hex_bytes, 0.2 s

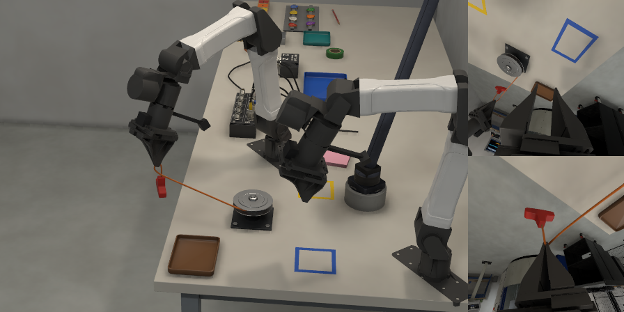R -173 920 1612, -33 91 -26, 64 1 -77, 2. L 160 876 1408, -38 91 15, 9 20 -98, 30. Camera 1037, 0 49 87, 100 -1 0

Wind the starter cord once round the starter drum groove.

9CB71671983F7E6970FFF800800800800800800980
